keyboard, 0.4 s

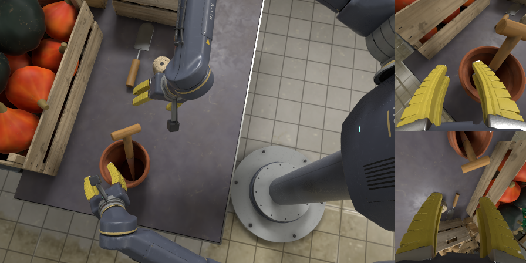R -122 800 305, -45 89 10, -89 -45 -2, 76. L -288 927 111, -41 64 65, 84 0 54, 53. Camera 1808, 0 97 26, 100 0 0

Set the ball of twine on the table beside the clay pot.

R> d16 f3 w55 k13 e9 z9 L> d44 r39 s62 q11 z42
